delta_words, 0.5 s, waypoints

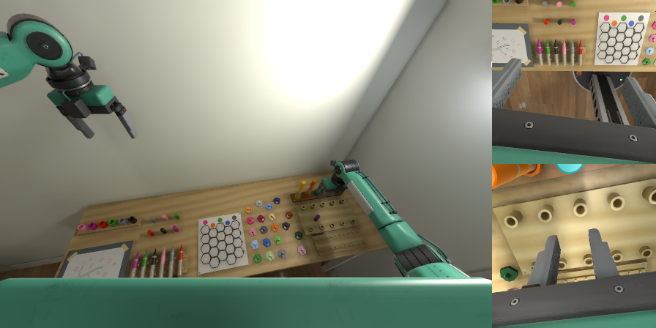R 419 769 453, 0 100 0, 98 0 17, 32. L -366 302 368, 0 100 0, 100 0 0, 110. Base. Head 0 49. Camera 901, 0 76 65, 100 0 0

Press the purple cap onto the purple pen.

R left 46 down 60 near 77 tipaway 0 L right 0 tipaway 0 B500500500
